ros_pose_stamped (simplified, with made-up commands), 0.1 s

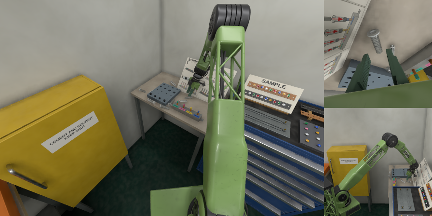R 886 -119 50, -2 28 -96, -100 -8 0, 38. Base. Head -5 44. Camera 22 187 741, 72 -6 -69, -9 -100 0
pose: {position: {x: 0.8858, y: -0.1193, z: 0.0495}, orientation: {x: -0.728, y: 0.671, z: 0.104, w: 0.097}}
gripper: {position: 0.0375}
base: {forward: 0.0000, left: 0.0000, turn_left: 0.000}
head: {pan: -0.090, tilt: 0.768}

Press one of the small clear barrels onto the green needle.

pose: {position: {x: 0.8848, y: -0.1193, z: 0.0455}, orientation: {x: -0.727, y: 0.671, z: 0.106, w: 0.100}}
base: {forward: -0.0001, left: 0.0000, turn_left: 0.000}
